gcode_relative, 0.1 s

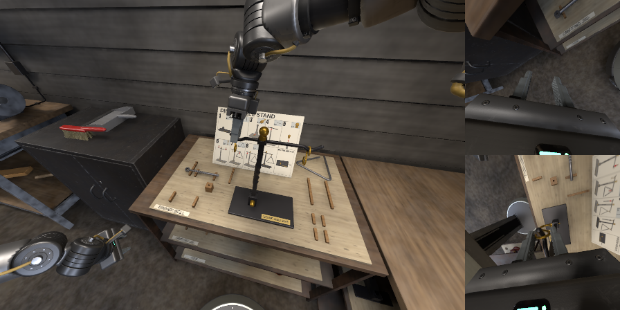R 521 -10 1134, -14 14 -98, 95 -25 -17, 31. L 368 429 727, 46 9 -88, -74 -50 -44, 42. Base. Head 0 41. Camera 134 1 1396, 75 0 -66, 0 -100 0

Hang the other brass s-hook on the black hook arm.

T1 G91 G1 X-0.1 Y-1.3 Z-2.4 A0.0 B0.0 C0.0 S0.0
